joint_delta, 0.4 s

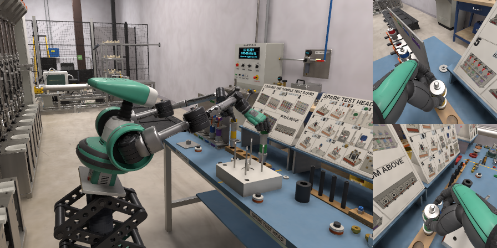R joints 131 13 -107 49 -110 83 -61, 788 -177 1012, 49 13 -86, 26 -97 0, 20, tips 15 22 124, 15 69 125, 7 44 68, -10 40 60, -21 39 54. L joints 119 3 -78 39 43 -94 115, 784 107 1011, 48 -14 -87, -26 -96 2, 20, tips 14 -22 124, 15 -69 125, 7 -44 67, -10 -40 60, -21 -39 54. Torso joints 119. Base. Camera -138 -1325 1407, 38 89 -25, 92 -39 0

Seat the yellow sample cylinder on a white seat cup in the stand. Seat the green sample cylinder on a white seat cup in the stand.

R596549534564530556433485t502519495i502481495m500500496r500501498l500501497 L555649508786568347573486t502481496i503518495m500500497r500499497l500499498 T497 B500500500
